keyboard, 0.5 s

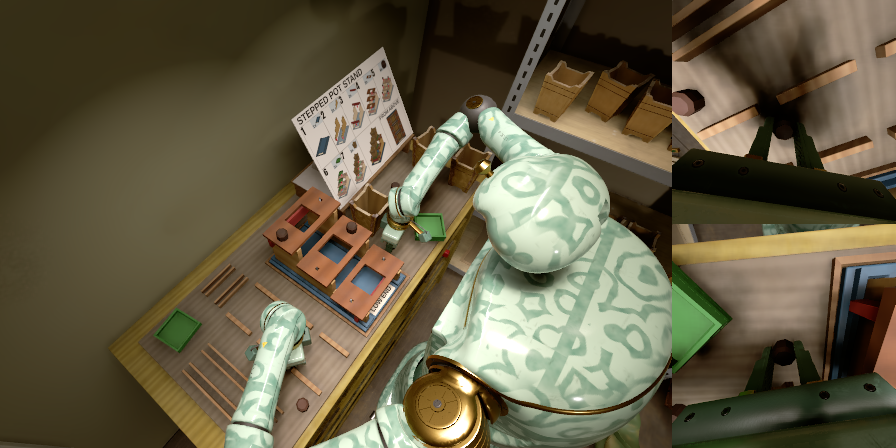R 140 912 563, -5 100 3, -49 0 -87, 28. L -127 910 248, 1 100 0, -24 0 97, 28. Base. Camera 1739, -2 82 57, 100 3 0

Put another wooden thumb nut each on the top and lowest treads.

R> r30 w1 q6 l1 x28 L> d7 r23 w5 q8 x28
